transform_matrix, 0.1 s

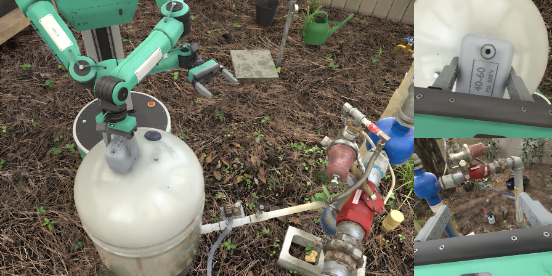R 666 291 971, 96 28 -7, 28 -96 -1, 110. L 755 -100 910, 20 -9 -98, -69 -72 -7, 69. Camera 1463 -148 1731, -59 29 -75, 40 91 4
right matrix: 0.072 0.279 0.958 0.666 0.011 -0.960 0.279 0.291 0.997 -0.010 -0.072 0.971; gripper: 0.110
left matrix: 0.700 -0.686 0.197 0.755 -0.684 -0.724 -0.088 -0.100 0.203 -0.073 -0.976 0.910; gripper: 0.069

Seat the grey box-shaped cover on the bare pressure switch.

right matrix: 0.071 0.279 0.958 0.666 0.011 -0.960 0.279 0.291 0.997 -0.009 -0.072 0.971
left matrix: 0.740 -0.640 0.209 0.756 -0.641 -0.764 -0.072 -0.090 0.205 -0.080 -0.975 0.948; gripper: 0.059
